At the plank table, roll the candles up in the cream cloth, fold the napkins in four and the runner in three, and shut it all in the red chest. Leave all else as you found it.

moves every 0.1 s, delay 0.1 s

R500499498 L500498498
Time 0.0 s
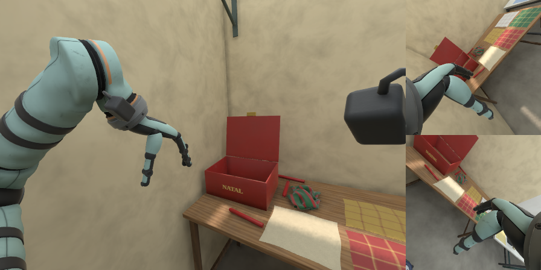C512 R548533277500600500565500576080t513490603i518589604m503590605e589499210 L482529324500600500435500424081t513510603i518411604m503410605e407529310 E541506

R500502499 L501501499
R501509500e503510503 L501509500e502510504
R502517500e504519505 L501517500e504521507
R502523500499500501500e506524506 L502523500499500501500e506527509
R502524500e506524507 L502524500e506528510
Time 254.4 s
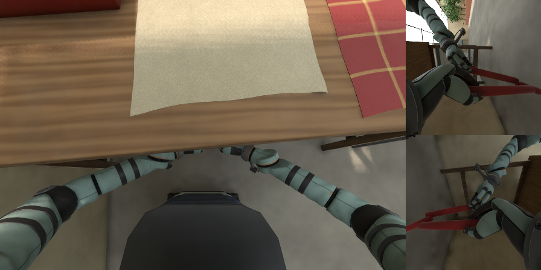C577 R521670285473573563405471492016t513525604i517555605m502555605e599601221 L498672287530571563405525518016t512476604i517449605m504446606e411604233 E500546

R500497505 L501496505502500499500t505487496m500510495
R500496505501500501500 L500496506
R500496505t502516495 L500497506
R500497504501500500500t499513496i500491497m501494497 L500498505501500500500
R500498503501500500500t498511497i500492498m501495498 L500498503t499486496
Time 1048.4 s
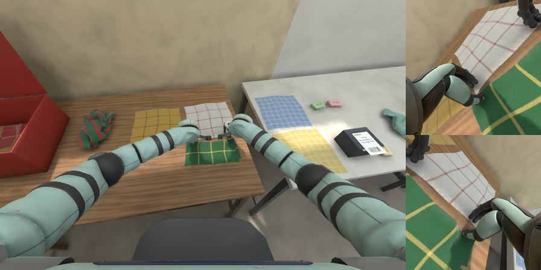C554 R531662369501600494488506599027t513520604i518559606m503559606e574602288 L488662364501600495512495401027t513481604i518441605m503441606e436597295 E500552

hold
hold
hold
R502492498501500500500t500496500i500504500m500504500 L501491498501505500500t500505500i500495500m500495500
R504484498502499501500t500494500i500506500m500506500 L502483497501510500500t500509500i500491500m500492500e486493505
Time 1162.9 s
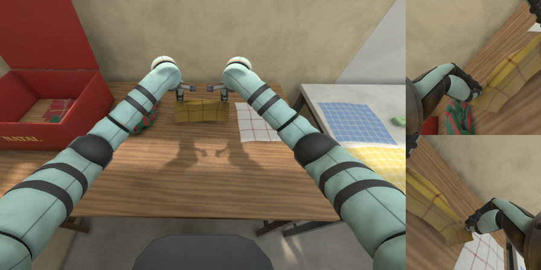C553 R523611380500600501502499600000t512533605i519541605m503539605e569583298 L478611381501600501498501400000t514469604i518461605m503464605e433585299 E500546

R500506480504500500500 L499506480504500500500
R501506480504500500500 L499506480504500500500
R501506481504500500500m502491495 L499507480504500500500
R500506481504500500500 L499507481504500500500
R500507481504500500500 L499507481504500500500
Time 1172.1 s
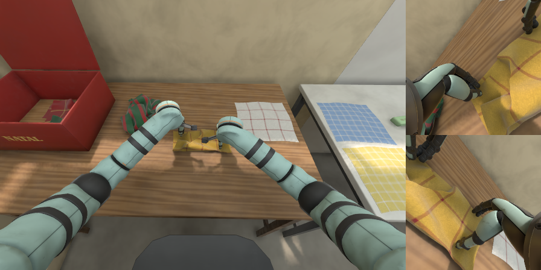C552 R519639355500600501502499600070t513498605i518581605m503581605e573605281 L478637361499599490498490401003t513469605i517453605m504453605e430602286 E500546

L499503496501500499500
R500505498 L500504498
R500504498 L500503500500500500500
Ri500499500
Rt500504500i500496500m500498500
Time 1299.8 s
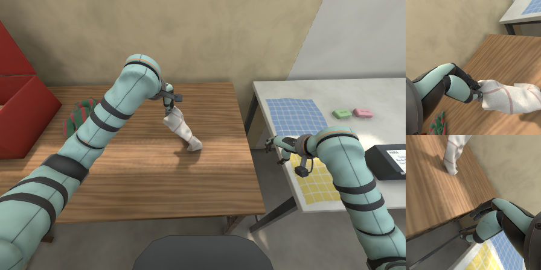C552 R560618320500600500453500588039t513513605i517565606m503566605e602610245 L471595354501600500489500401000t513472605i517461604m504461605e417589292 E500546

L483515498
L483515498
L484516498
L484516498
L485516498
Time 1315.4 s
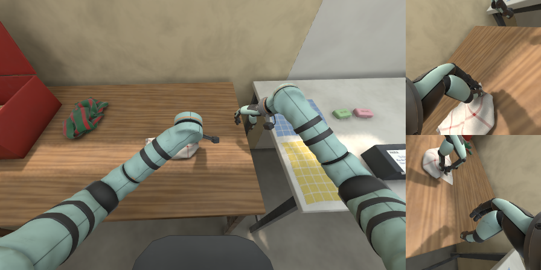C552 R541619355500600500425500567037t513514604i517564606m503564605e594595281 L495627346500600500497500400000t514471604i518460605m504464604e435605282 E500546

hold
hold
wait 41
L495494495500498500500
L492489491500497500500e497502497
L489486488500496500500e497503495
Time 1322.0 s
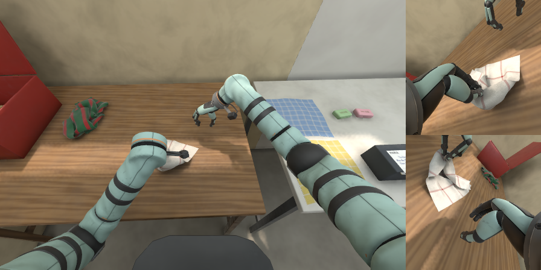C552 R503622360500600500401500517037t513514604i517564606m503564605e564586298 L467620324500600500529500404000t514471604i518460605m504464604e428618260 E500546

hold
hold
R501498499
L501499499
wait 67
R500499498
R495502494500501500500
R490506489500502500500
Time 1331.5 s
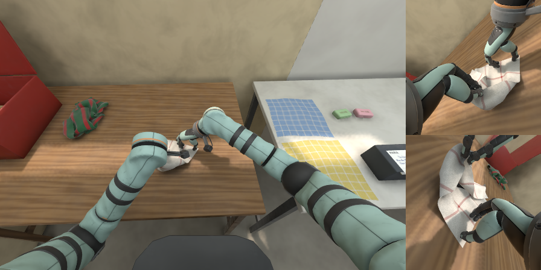C552 R486639344499600501404499527037t513514604i517564606m503564605e563597290 L467620324500600500529500404000t514471604i518460605m504464604e428618260 E500546

hold
Rt500501500
hold
R501503499
R501503499500500500500i501500500
hold
Rt500502500i500498500m500499500
R500503499t500505500i500495500m500495500
R499502499
R499502500i500495500m500495500
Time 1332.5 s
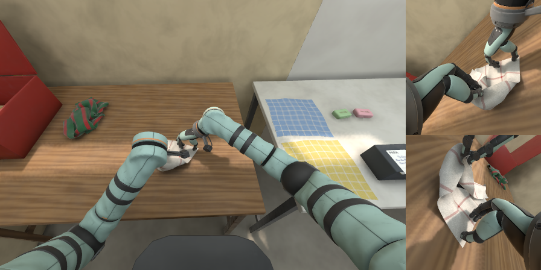C552 R486639344500600500404499527033t513515604i518561605m503561605e562597291 L467620324500600500529500404000t514471604i518460605m504464604e428618261 E500546

R498502500t500505500i500494500m500495500
Rm500495500
R498502499i500494500m500495500
Rt500505500i500494500m500495500
R498502500t500505500i500494500m500495500
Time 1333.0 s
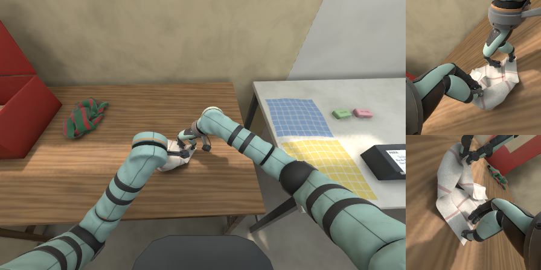C552 R485639344500600500404499527023t512519605i518554606m503554605e561596291 L467620324500600500529500404000t514471604i518460605m504464604e428618260 E500546

Rt500505500i500494500m500495500
R499502499t500506500i500494500m500495500
R498502499t500506500i500494500m500495500
R498503500t500506500i500493500m500495500
Rt501506500i500493499m500495500
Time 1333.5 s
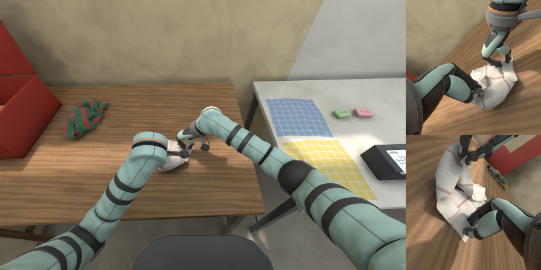C552 R483639345499600500404499526009t512525605i518546606m503546605e560596291 L467620324500600500529500404000t514471604i518460605m504464604e428618260 E500546

R499503499t501506500i500493499m500495500
Ri500494498m500495500
Rt501501500m500494500
R500502499t501512497i499495498m500497498
Rt502523492i498489495m501494496
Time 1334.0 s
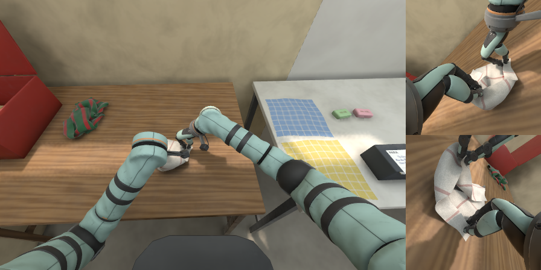C552 R483639345500600500404500526000t512527605i518539604m503539605e560596292 L467620324500600500529500404000t514471604i518460605m504464604e428618261 E500546

Rt504532486i497483491m501492494
R500502499
hold
hold
R500497499
R500492499
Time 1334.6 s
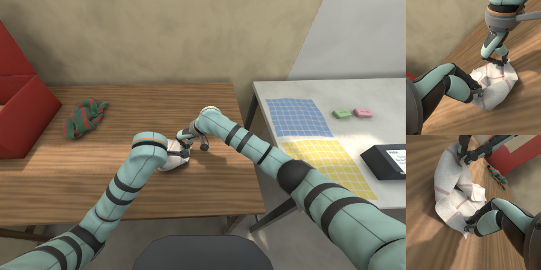C552 R483639345500600500404500526000t512530605i518539604m504539605e560596291 L467620324500600500529500404000t514471604i518460605m504464604e428618260 E500546

R501485499
R503479499
R506475499
R507474499
R505484499
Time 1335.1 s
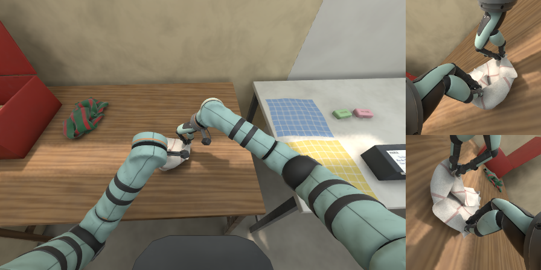C552 R485628345500600501404499527000t512530605i518539604m504539605e564592294 L467620324500600500529500404000t514471604i518460605m504464604e428618260 E500546

hold
hold
hold
R500498499
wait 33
R501497499500501500500 L500497500
R505492503500504500500 L500491505
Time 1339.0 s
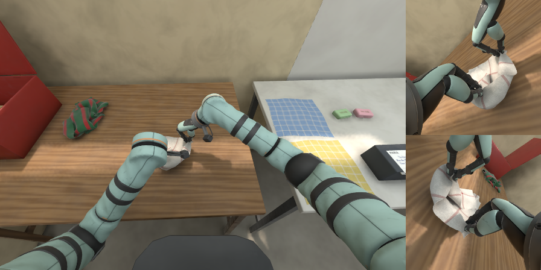C552 R486627344500600500404499527000t512530605i518539605m504539605e564592294 L467620324500600500529500404000t514471604i518460605m504464604e428618260 E500546

R511485507500508500500 L500485511
R515479510500511500500 L500479516
R518475512500512500500 L501475518501499500500
R519474512500513500500 L501474519
R518474512500513500500 L500474519
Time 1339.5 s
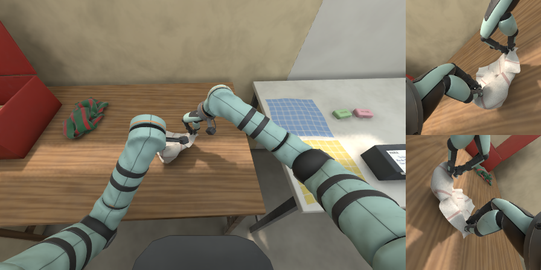C552 R493617350500600500410500544000t512530605i518539605m504539605e570588296 L467611332500600500530500404000t514471604i518460605m504464604e438615269 E500546

R518474512500513500500 L500474519e512486524
R518474512500513500500 L500475520
R516474512500514500500 L501475521
R514474512500513499500 L502475521
R512474512500513499500 L502476521
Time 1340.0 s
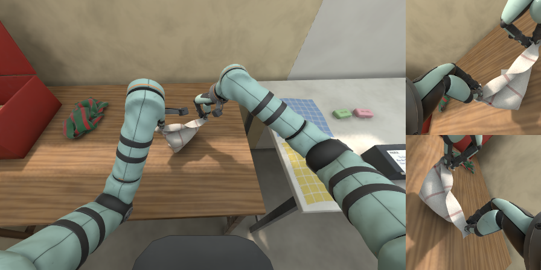C552 R502603357500600500425500566000t512531605i518540605m504539604e575580299 L467597344500600500530500405000t514471604i518460605m504464604e446606281 E500546

R510474511500513500500 L502476522
R508474510500513500500 L502476522e497476524
R507475510500514500500 L502476521e494475523
R507475511500514500500 L502477522
R508474511500513500500 L502478523
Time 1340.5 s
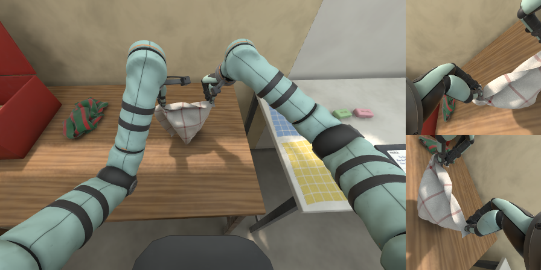C552 R508590364500600500444500583000t512531605i518540605m504539604e575571303 L469585357500600500530500405000t514471604i518460605m504464604e447593294 E500546

R508475512500513499500 L503481525501501500500e481469522
R507476515501512499500 L503484526501502500500e476466521
R507479522501511500500 L501487528501503499500
R507482526500510500500 L501489527501503499500
R506487523500508500500 L502492522
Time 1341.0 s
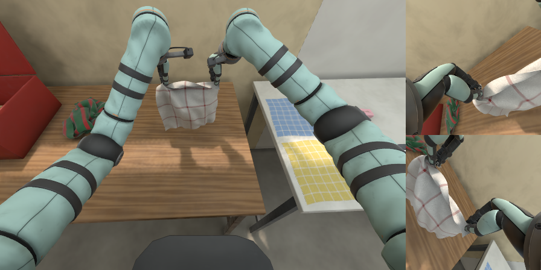C552 R512578374500600499465501594000t512531605i518540605m504539604e571560307 L471577373500600499527499404000t514471604i518460605m504464604e440576304 E500546

R504492516501505500500 L501494514501501500500
R503496507 L500496506
hold
L500499498501501499500
hold
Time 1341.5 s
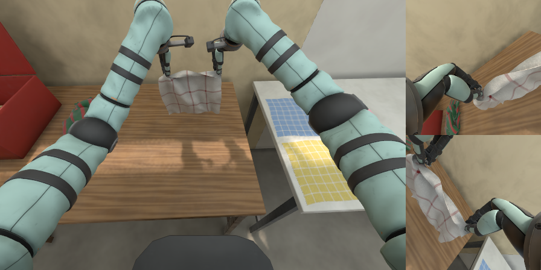C553 R514575380500600499471500596000t512531605i518540605m504539604e568558307 L471575378500600500525500403000t514471604i518460605m504464604e440572305 E500546

R500498499
hold
hold
hold
hold
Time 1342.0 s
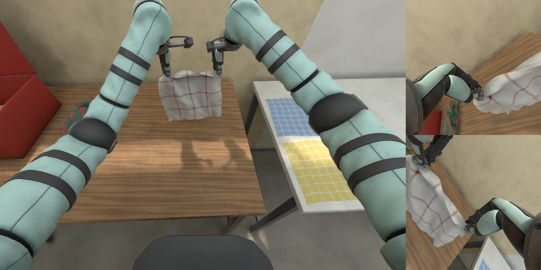C553 R514575380500600500471500596000t512531605i518540605m504539604e568558307 L471575378501600500525500403000t514471604i518460605m504464604e440572305 E500546

hold
hold
hold
hold
hold
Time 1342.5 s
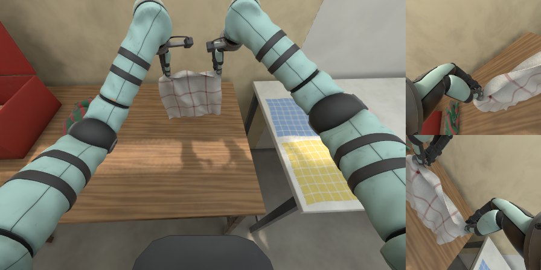C553 R514575380500600500471500596000t512531605i518540605m504539604e568558307 L471575378501600500525500403000t514471604i518460605m504464604e440572305 E500546

hold
hold
hold
hold
hold
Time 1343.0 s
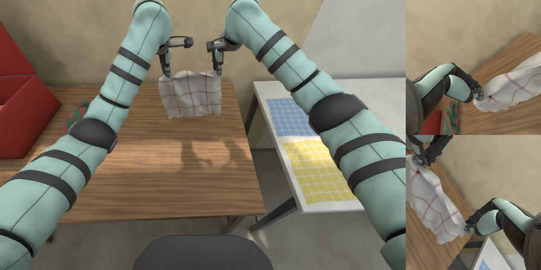C553 R514575380500600500471500596000t512531605i518540605m504539604e568558307 L471575378501600500525500403000t514471604i518460605m504464604e440572305 E500546

hold
hold
hold
hold
hold
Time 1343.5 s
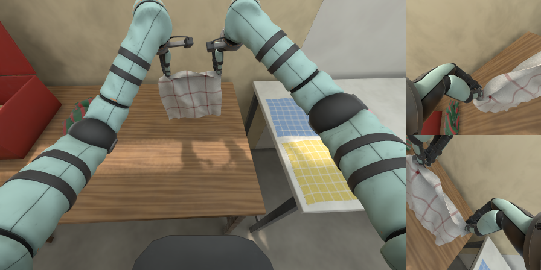C553 R514575380500600500471500596000t512531605i518540605m504539604e568558307 L471575378501600500525500403000t514471604i518460605m504464604e440572305 E500546

hold
hold
hold
hold
hold
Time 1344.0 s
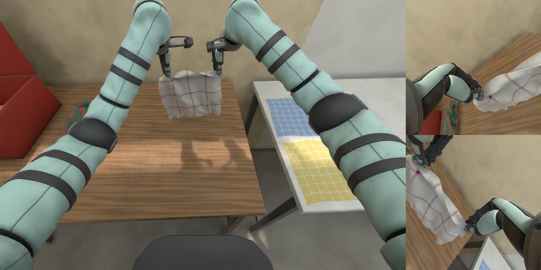C553 R514575380500600500471500596000t512531605i518540605m504539604e568558307 L471575378501600500525500403000t514471604i518460605m504464604e440572305 E500546

hold
hold
hold
hold
hold
R501499490501501500500 L500498489501500501500
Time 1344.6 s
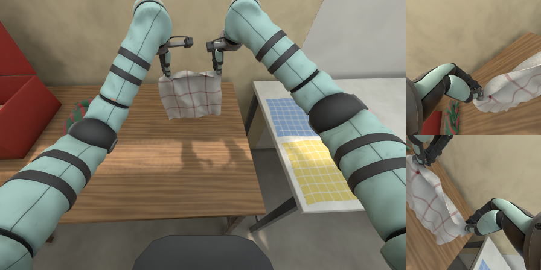C553 R514575380500600500471500596000t512531605i518540605m504539604e568558307 L471575378501600500525500403000t514471604i518460605m504464604e440572305 E500546

R502499482 L500497480501501501500
R503498476501501500500 L501497474501501500500
R502498471501502500500 L501498471501501500500
R502498470501502501500 L500498469501502501500e501518491
R503499470501502501500 L500498469501502501500e497514492
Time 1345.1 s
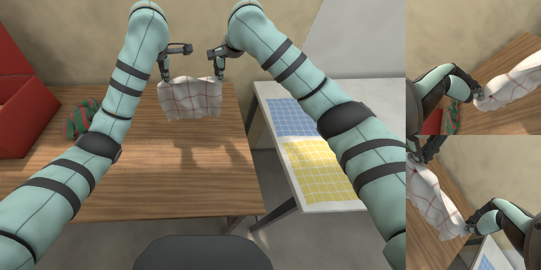C553 R514575369500600503473497596000t512531605i518540605m504539604e576563305 L471575367500600503523503403000t514471604i518459605m504464604e440582300 E500546

R502500470501502500500e512509495 L501498469501502501500e495511494
R502499470501502500500e510508495 L502496470501502501500e467492502
R503499470501502500500 L501497470501502501500e446474507
R502499471500502500500 L498498469e448467505
R501499470500502500500 L499498468500501500500e457465502
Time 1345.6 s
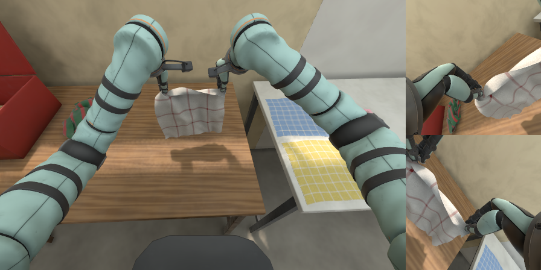C553 R516576353499600506477494597000t512531605i518540605m504539604e584566302 L472574351499600507519508402000t514470604i518459605m504464604e422576301 E500546

R502498470501502500500 L500497468500502500500e465464501
R503499470501502500500 L500497469e471464500
R504500470501502500500m500492496 L500498469500502500500e476463498
R504499471501502500500 L500497469e481463497
R503499471 L500498469500501500500e486464497
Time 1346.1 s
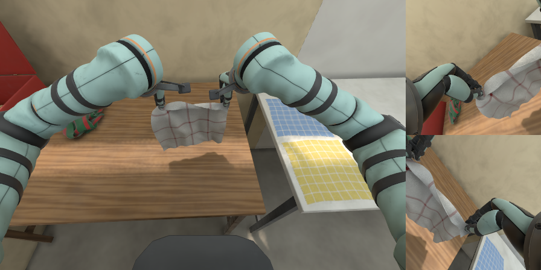C552 R517576338498600509481491598000t512531605i518540605m504539604e590564300 L472574334499599510516510402000t514470604i518459605m504464604e406556300 E500546

R502503472500501500500m501492496 L500504472500501501500e490470497
R502508474500502500500i497481490 L500511476e493479497
R502515481 L500517488498501500500e495494497
R501520491 L499519501497501500500
R500518506498500499500 L498516514497500500500
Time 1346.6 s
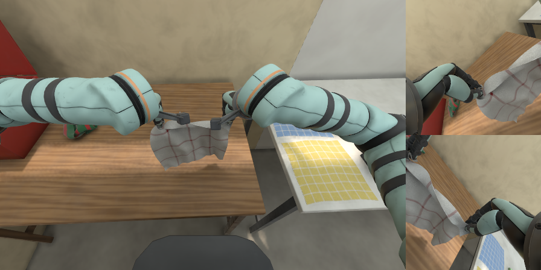C552 R517582326498599510484490598000t512531605i518540605m504538605e592566299 L473580324498599510515510402000t515470604i518459605m504464604e403548300 E500546

R500513519497500499500 L498512523497500500500
R500510525497500499500 L498510526497500499500
R499510526497499500500 L497511526498500499500
R499511524498499500500 L497513525499500500500e504525498
R500513523499500499500 L498514524499500500500e506524499
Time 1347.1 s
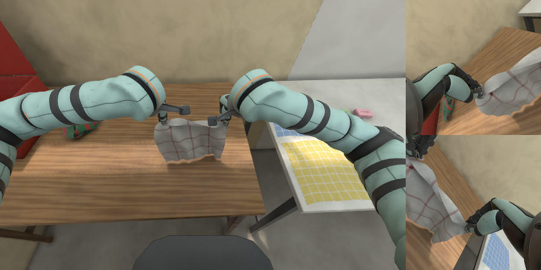C552 R517589337499600504483496598000t512531605i518540605m504538605e590573298 L472587337499600504515504401000t515470604i518459605m504464604e404560298 E500546

R500515523499500499500 L498515523499500500500e507524498
R499515523499500500500 L497516523498500500500e508523497
R500515523499500500500 L497517523e508519498
R500516522498500500500 L498517523499500500500
R500517521498500500500 L498518521498500500500
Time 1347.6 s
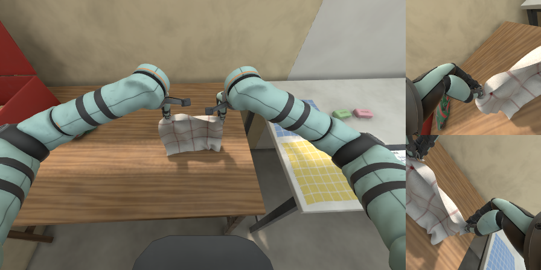C552 R516598350500600500483500599000t512531605i518540605m504538605e585577298 L471597350500600500515500401000t515470604i518459605m504464604e408570298 E500546

R500518520498500500500 L497519520498500500500
R500519519498500499500 L498521519498501499500
R500520518498500499500 L498521519
R500520518 L497520519499500500500
R500520518499500500500 L497520519498500500500
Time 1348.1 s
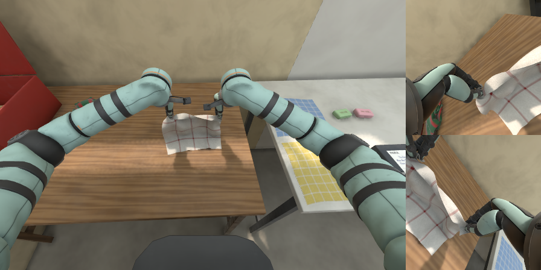C552 R516609361501600495484505599000t512531605i518540605m504538605e579579298 L471608362501600495515495401000t515470604i518459605m504464604e413575298 E500546

R501520518498500500500 L498521518498500500500
R500521517498500500500 L498522517498500500500
R500522515498500499500 L498523516499500500500
R500522514 L498524514499500500500
R500523513499500500500 L497525513499500500500
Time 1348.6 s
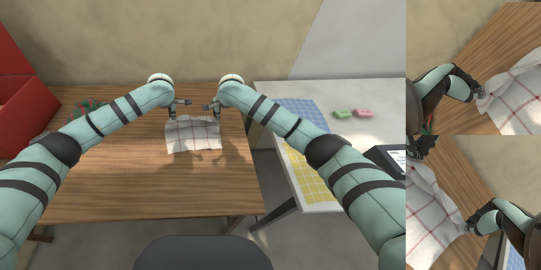C553 R515622370502600490484510598000t512531605i518540605m504538605e571581300 L471621371501600491515490402000t515470604i518459605m504464604e421578299 E500546

R501524513499500500500 L498524513
R501523513 L498524513500500500500
R501522513500500499500 L498523513499500500500
R500517510 L498517512
R500510507 L498511508
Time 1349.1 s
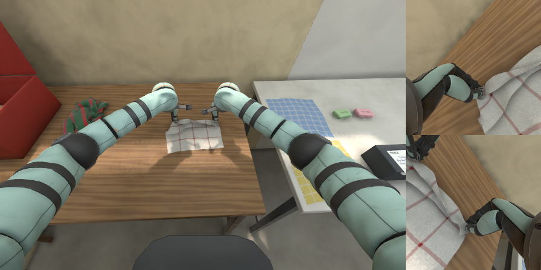C553 R515635378502599488484512598000t512531605i518540605m504538605e561580301 L470635379502599488515488402000t515470604i518459605m504464604e430580301 E500546

R501504503 L498505503
hold
R501498499
hold
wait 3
L499498499
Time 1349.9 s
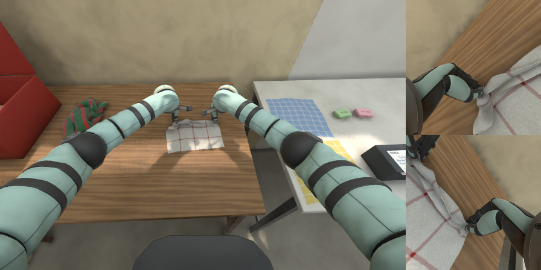C553 R515638380502599489484512598000t512532605i518540605m504538605e559580301 L470638381502599488515488402000t515470604i518459605m504466603e431580301 E500546

hold
R501497500501500500500 L499497500502500500500
R501495501503500501500 L498494503505500501500
R501493503506500501500 L498490505508501502500
R502491505507499501500 L498488507511501502500
R501490505508499502500 L497488509512500502500
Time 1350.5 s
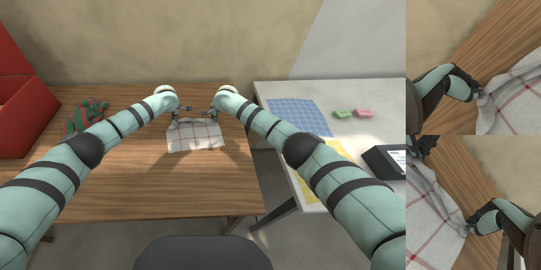C553 R515635382501600496483504598000t512532605i518540605m504538605e561581300 L470634384500600500515500401000t516470604i518459605m504466603e429580300 E500546

R501490505508500502500 L496491511511500502500
R502491507508500502500 L496495513509500502500
R501493509509500502500 L497499514507500501500
R501496512508500501500 L497502514505500501500
R501501517507500501500 L496502514504500501500
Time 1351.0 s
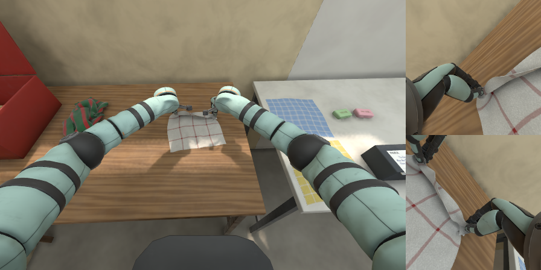C553 R514632388498599511483489598000t512532605i518540605m504538605e563581300 L469633392498599514515515402000t517470604i518459605m504466603e432579301 E500546

R500504520506500501500 L496503514504500501500
R500506520506500501500 L496506514504500501500
R499508515 L497506511503500501500
R500508508502499500500 L497505505
R503503502502500499500e462485498 L498503501
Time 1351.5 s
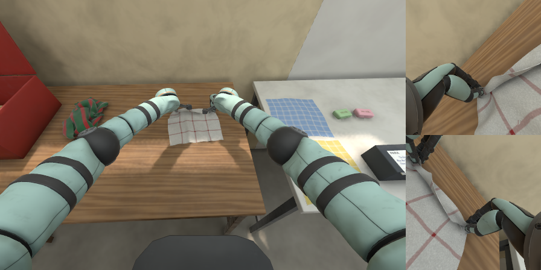C553 R513637398495598518483482597000t512532605i518540605m504538605e544574302 L468637399497598519514519403000t517470604i518459605m504467602e441578303 E500546

R503498498502501499500e482493498
Re495499499
hold
R503498497
hold
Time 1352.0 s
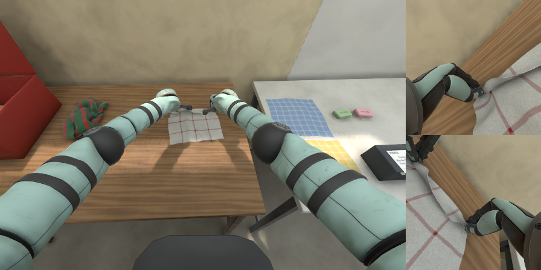C552 R514637398496598520483480597000t512532605i518540605m504538605e539573301 L468637400497598519514520403000t517470604i518458605m504467602e443577303 E500546

hold
hold
hold
hold
R502496497
Rt503522490i498487493m500497497e509503502 Lt498480491i498515492m500498500
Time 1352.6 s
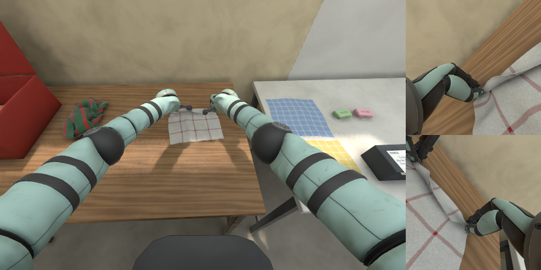C552 R514637399496598520483480597000t512532605i518540605m504538605e539572301 L468637400497598520514520403000t517469604i518458605m504468602e443577303 E500546

Rt502504497i500506501m500511501 Lt497497498i499498499m499483504
R502497496t501486500i500518501m500524501 Lt496513501i500481500m499473505
R503496497t500481500i500521500m500521501 L497497498t496518501i500478500m499473503
R503495497t500479501i499518499 L497495497t496520501i500479499m500482500
R503493496t500489500i500512499m500509499 L498494497t498510500i500490499m500490499
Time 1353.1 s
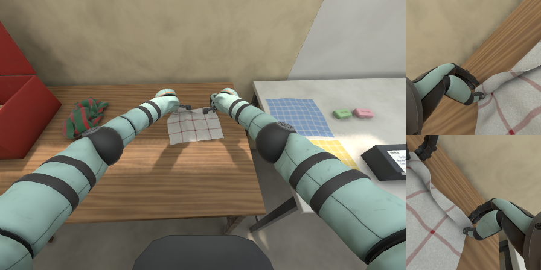C553 R514637399497598519483480597030t513517604i518560605m503560606e543573302 L467637400497598520514520403032t513483605i518438605m503440606e442577303 E500546

R503492496t500496500i500505500m500505500 L498493497i500497500
R504491496 L498491497
R503488496 L498488497
R501484495t500501500 L499483497
R501480495 L499479496
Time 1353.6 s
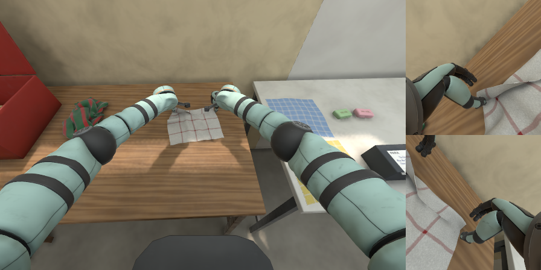C553 R515632398497598520483480597039t513513604i518565605m503565605e554574303 L466632399497598520514520403039t512487604i518435605m503435605e437577303 E500546

R500477492499500500500 L501476491499501500500e485492502
R499476489497501500500 L502476485497501499500
R498482483494502500500 L504482478494501499500
R497488478492503499500 L505490472491502499500
R497491476491503498500 L505494469490503499500
